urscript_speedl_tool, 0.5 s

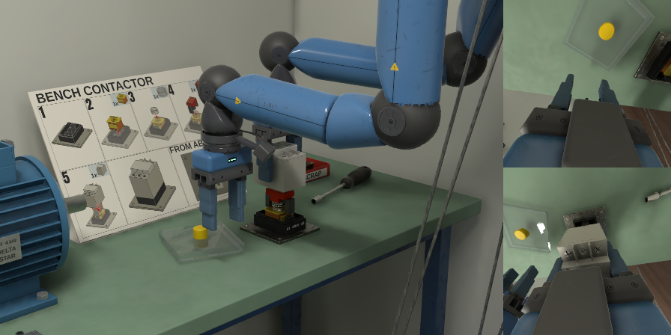R 50 439 1436, 0 100 0, 73 0 68, 62. L -51 472 1272, 0 100 0, 74 0 68, 50. Base. Camera 559, 0 29 96, 100 1 0

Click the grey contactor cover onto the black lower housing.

speedl(in_tool([-0.004, 0.002, 0.056, 0.00, 0.00, 0.00]), a=5) # right
rq_move(121) # right
speedl(in_tool([0.000, 0.000, 0.000, 0.00, 0.00, 0.00]), a=5) # left
rq_move(120) # left
set_base([0.000, 0.000, 0.000])
